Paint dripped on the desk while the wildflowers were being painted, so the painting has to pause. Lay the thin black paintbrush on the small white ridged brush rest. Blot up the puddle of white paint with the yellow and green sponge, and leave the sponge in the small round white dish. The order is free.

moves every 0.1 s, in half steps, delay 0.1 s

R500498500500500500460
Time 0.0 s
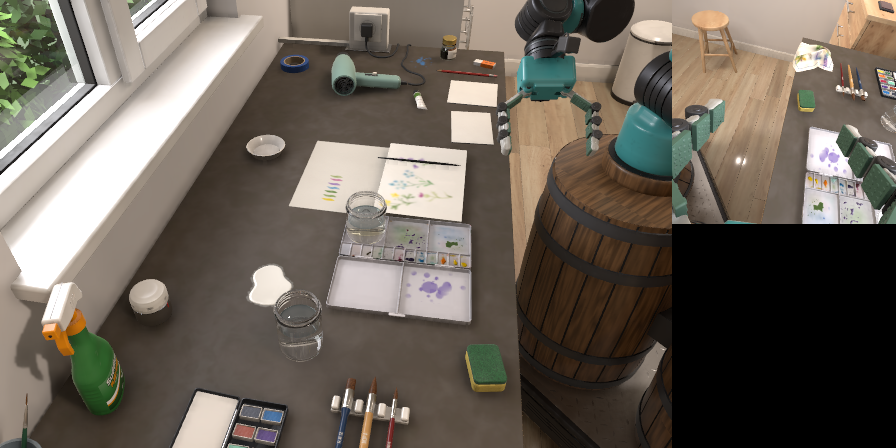C541 R580627437492553415401504512116

R497502489502498501500
R490510472504498500500
R480524453506496501500
R473542437509494500500
R468556425511494501500
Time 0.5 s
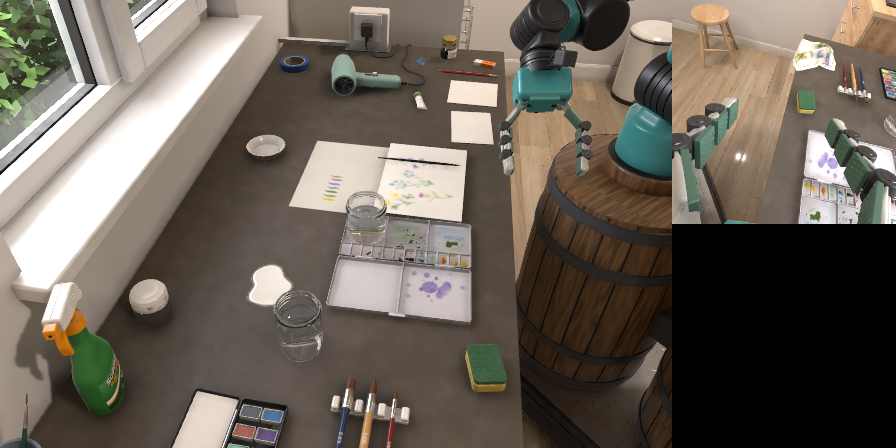C541 R577631429494556417401503510089

R465566419512494502500
R464572416514494503500
R466576417515494502500
R465576419515494502500
R464576421513496501500
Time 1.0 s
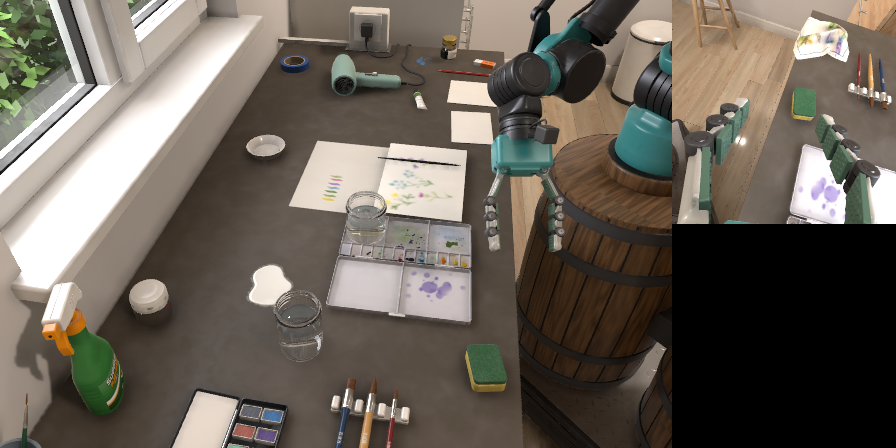C541 R567651407498565424400502504076

R467574420512496502500
R467574420514496503500
R468568425512498502500
R472558434511498501500
R478540449509498500500
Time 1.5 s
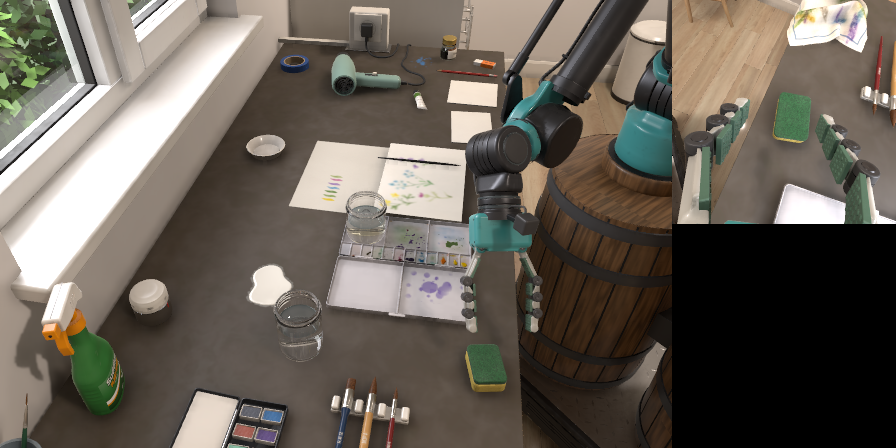C541 R557671386500573432400500501076

R485524464506498501500
R492512482
R499504493502500501500
hold
hold
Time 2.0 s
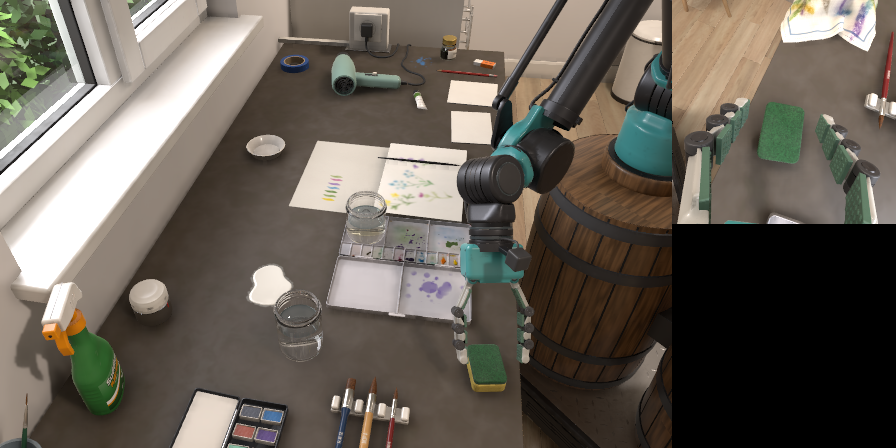C541 R554677379500576435400500499076

hold
hold
R502496501
R502494501
hold
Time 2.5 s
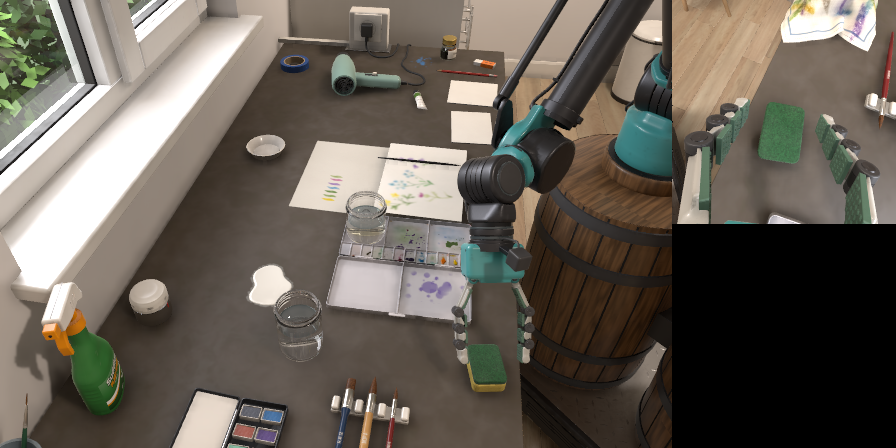C541 R554676379500576435400500499076

hold
R502500501
R500512504
R496526507500498500500
R497530505
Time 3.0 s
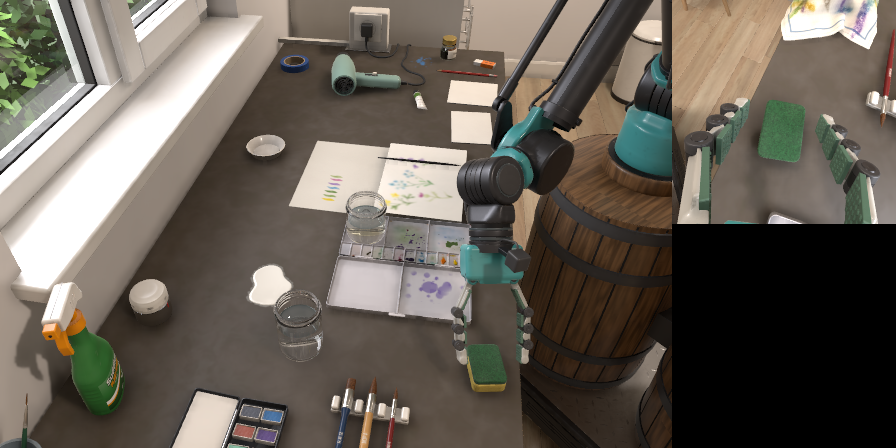C541 R554677380500576435400500499076

R501526503
R502514501
hold
hold
R502496501500500500460
